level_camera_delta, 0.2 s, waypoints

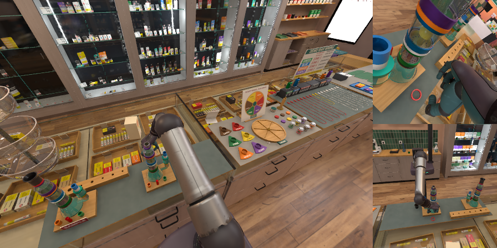R -220 753 571, 0 100 0, -76 0 -65, 25, tips 16 20 106, 16 77 109, 7 43 73, -10 40 65, -21 39 59. Base. Camera 866, 0 67 75, 100 0 0

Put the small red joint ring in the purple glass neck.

R500553500500490501499t499499502i501494497m500500498r500500499l500500499 B500500500
